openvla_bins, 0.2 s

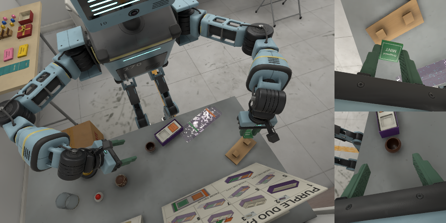R -154 150 705, 60 -2 80, 62 64 -45, 76. L 311 80 704, 9 53 84, -100 4 9, 35. Camera 785, -9 -52 -85

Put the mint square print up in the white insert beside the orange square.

128 128 128 128 128 128 177 93 120 123 127 119 113 70
